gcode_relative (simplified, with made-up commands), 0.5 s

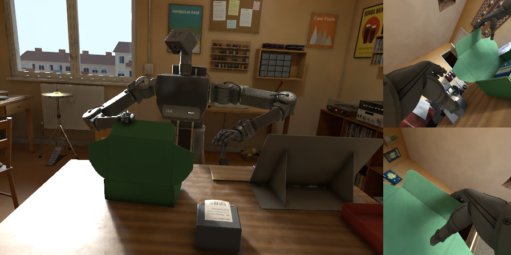R 589 -95 237, 85 30 -43, 40 15 90, 81, tips 13 -11 103, 18 98 100, 3 90 105, -11 91 102, -24 92 83. L 498 220 174, 65 -36 -67, -58 33 -75, 81, tips 13 11 103, 17 -89 104, 3 -90 105, -11 -90 102, -24 -88 86. Base. Camera 1438 226 494, -96 -12 -25, -14 99 6

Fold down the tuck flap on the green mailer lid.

T1 G91 G1 X-11.6 Y-3.2 Z-36.0 A-4.5 B11.7 C-0.5 S80.6
T1 M100 (index) 0.1 -4.8 1.0
T1 M100 (little) 0.2 -3.1 1.3
T2 G91 G1 X0.3 Y0.1 Z-0.2 A0.0 B0.0 C0.0 S80.5
